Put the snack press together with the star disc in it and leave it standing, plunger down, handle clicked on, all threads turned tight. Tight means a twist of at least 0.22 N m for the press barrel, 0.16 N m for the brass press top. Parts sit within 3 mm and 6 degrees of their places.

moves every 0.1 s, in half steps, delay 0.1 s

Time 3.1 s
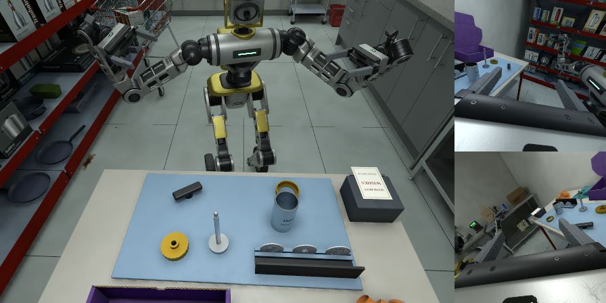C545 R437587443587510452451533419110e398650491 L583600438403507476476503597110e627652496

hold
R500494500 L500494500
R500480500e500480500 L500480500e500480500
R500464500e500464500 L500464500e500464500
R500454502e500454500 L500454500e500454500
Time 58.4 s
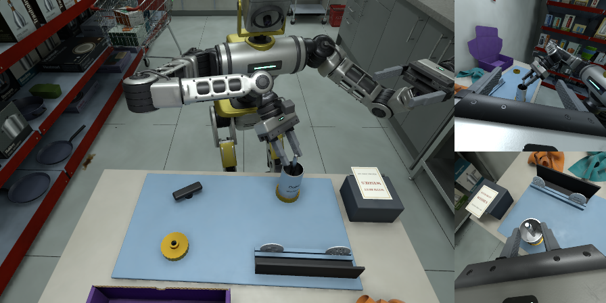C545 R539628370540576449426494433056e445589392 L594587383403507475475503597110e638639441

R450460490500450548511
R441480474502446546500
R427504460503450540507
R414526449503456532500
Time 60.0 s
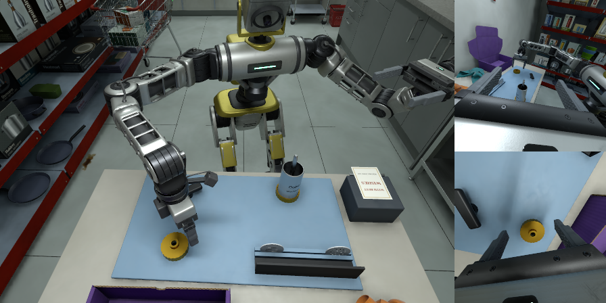C545 R467652331503600497557496418093e432600396 L594587383403507475475503597110e638639441

R469516481506478508500
R488506490
hold
R500500500
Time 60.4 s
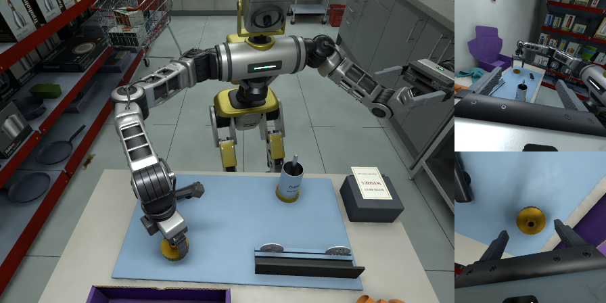C545 R462654328500600500564500423093e435601395 L594587383403507475475503597110e638639441

R500500500500498500500
hold
R502500500500500500500
R502502500
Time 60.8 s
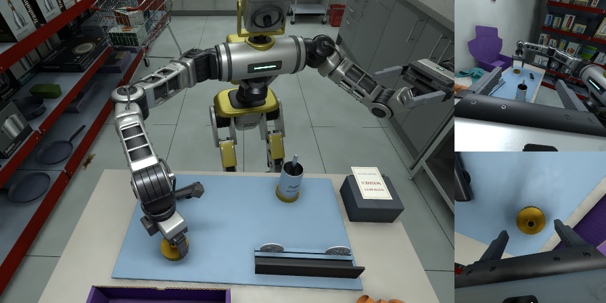C545 R462654328500600500565500424093e435601395 L594587383403507475475503597110e638639441

R500512500
R500526498
R500540498
R500546498
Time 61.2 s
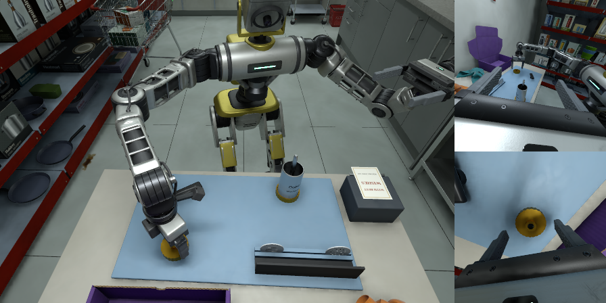C545 R462658328500600500565500424093e435602394 L594587383403507475475503597110e638639441

R500542500
R500530500
R500518500
R500508500
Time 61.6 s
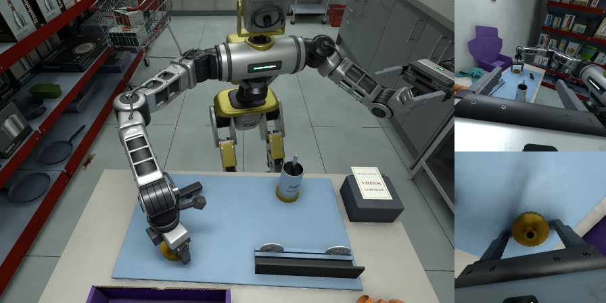C545 R463666328500600500565500424093e435606394 L594587383403507475475503597110e638639441

hold
R500500500500500500460
R500500500500500500460
R500500500500500500460
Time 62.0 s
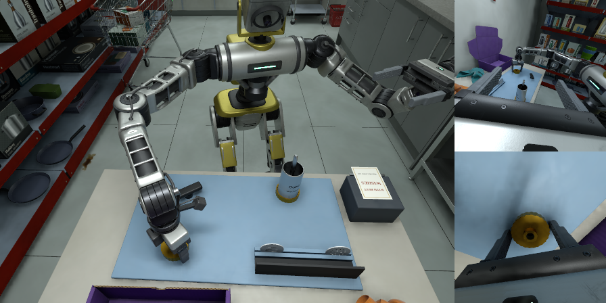C545 R462666328500600500565500424069e435606394 L594587383403507475475503597110e638639441

R500500500500500500490
R500500500500500500490
R500500500500500500490
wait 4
R504492502500498500500e502488498
R512480506500492500500
R534462515500478500500
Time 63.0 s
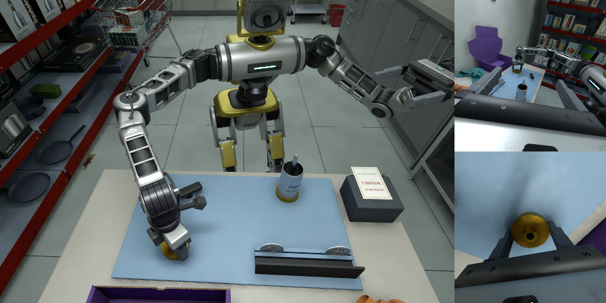C545 R464664328500600500567500425069e435604394 L594587383403507475475503597110e638639441

R553448528500466500500
R571440536500456500500
R581438543500448500500
R589440545500446500500
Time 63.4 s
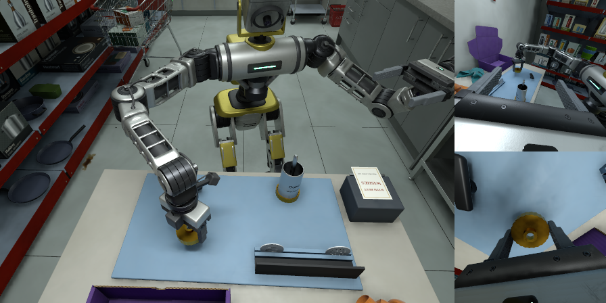C545 R478653335500600500587500450069e436599394 L594587383403507475475503597110e638639441

R588442547500450500500
R588442547502456500500
R588444547502460500500
R590446547500460498500
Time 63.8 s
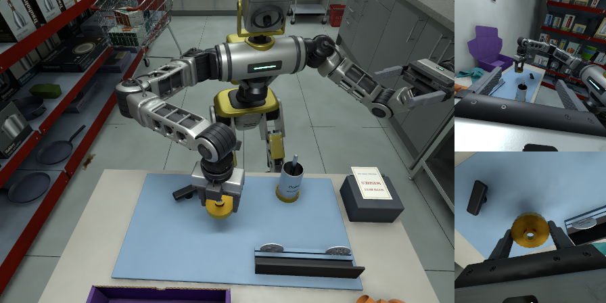C545 R495642344499600500598501479069e440595392 L594587383403507475475503597110e638639441

R590446547500462498500
R591446545500462500500e556462490
R590446547502462500500e560464492
R590446547502464500500
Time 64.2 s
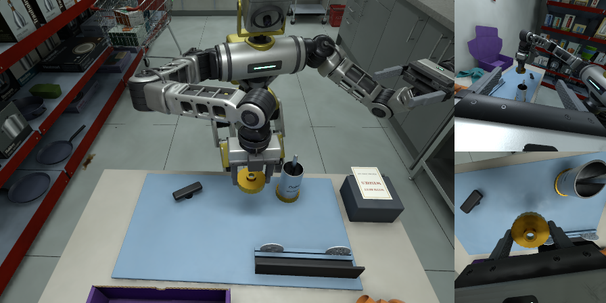C545 R514630354500600500600500508069e451589390 L594587383403507475475503597110e638639441

R589448545500462500500
R583460543500454500500
R575474539500446498500
R561498530500434498500
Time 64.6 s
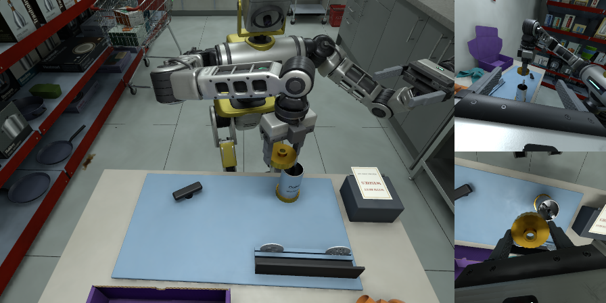C545 R535620365500600500590500545069e469583388 L594587383403507475475503597110e638639441

R545518524500426500500
R530522515500438500500
R518516511500458500500
R508508504500480500500
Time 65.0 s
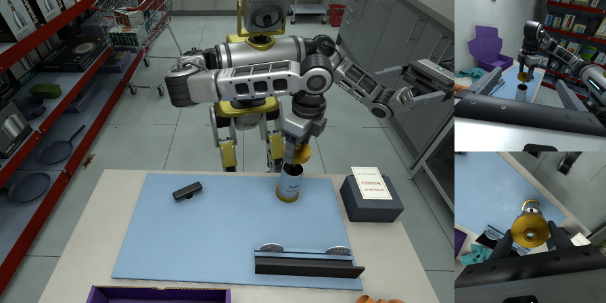C545 R542623368500600500564500577069e474585387 L594587383403507475475503597110e638639441

hold
R500500500
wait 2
R500502500
R500506500
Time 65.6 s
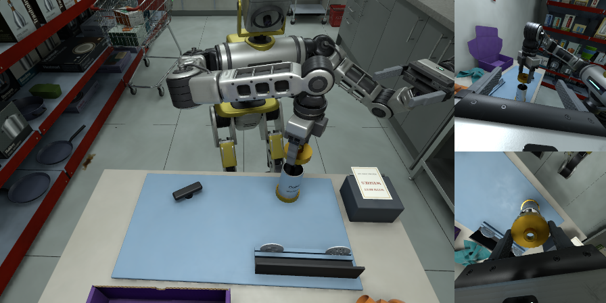C545 R543624369500600500560500580069e475586387 L594587383403507475475503597110e638639441

R500510500
R498510500
R498510500
R500510500
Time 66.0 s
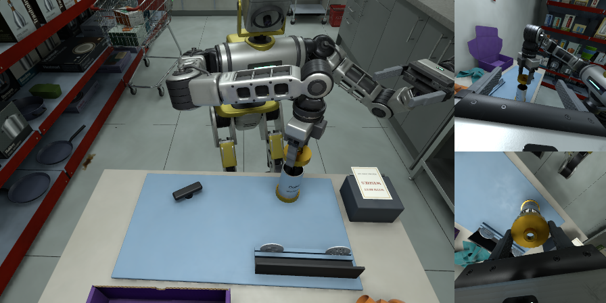C545 R542626369500600500560500580069e474587387 L594587383403507475475503597110e638639441

R500510500
R500510500
R500510500
R500510500
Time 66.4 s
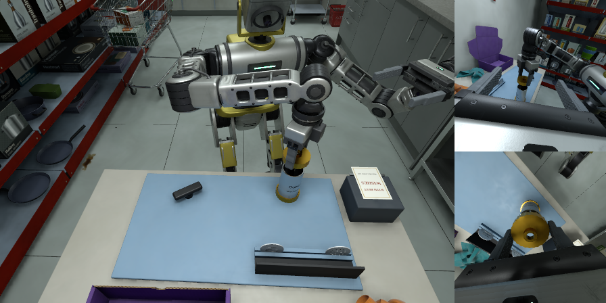C545 R543628369500600500560500580069e474588387 L594587383403507475475503597110e638639441

R500508500
R500508500
R500510500
R500510500
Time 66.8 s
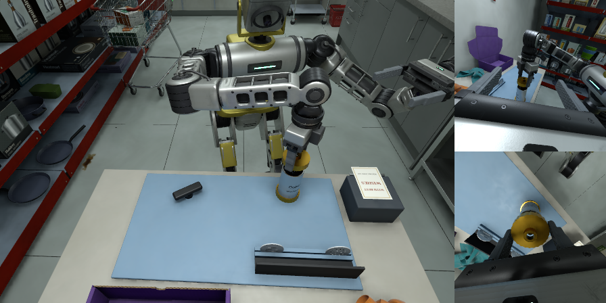C545 R543630369500600500560500580069e474589386 L594587383403507475475503597110e638639441

R500508500
R500506500
R500504500
hold
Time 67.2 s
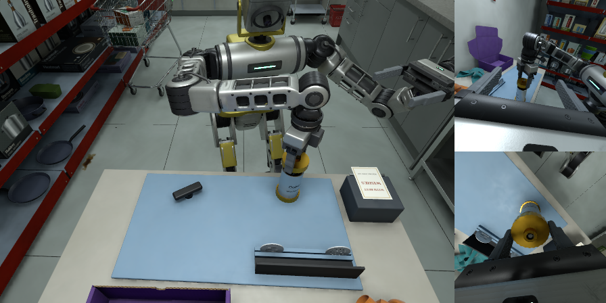C545 R542632369500600500560500580069e474590386 L594587383403507475475503597110e638639441

hold
R500506500
R500512500
R500524500e494504500
R500536500
R498540500
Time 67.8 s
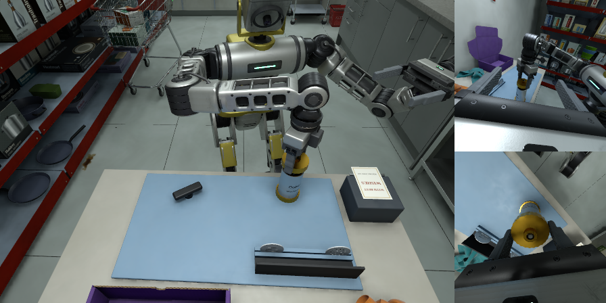C545 R543633369500600500560500580069e473591386 L594587383403507475475503597110e638639441

R500528498
R500512500
R500506500
R500504500
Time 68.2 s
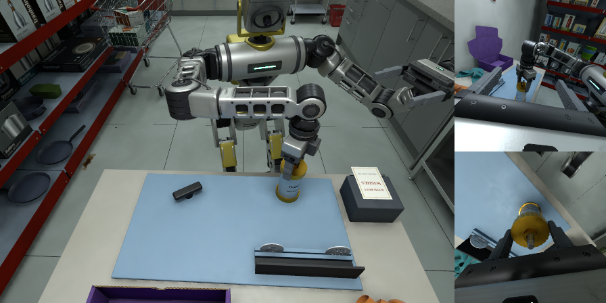C545 R542639369500600500560500580069e473592385 L594587383403507475475503597110e638639441

hold
hold
R500510500502524500500
R500514500502554500500
R500514500502586502500
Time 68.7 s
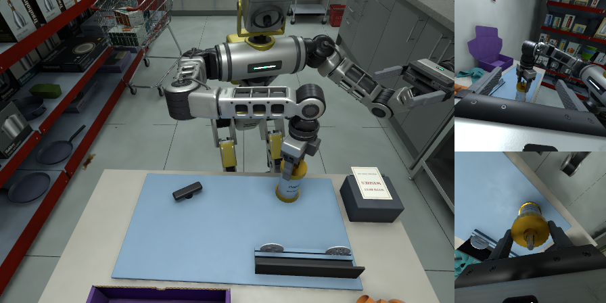C545 R542640369500600500569500572069e472592385 L593587383403507475475503597110e638639441

R500514500502608502500
R500514500502618500500
R500514500500620500500
R500514498500622500500e500490502
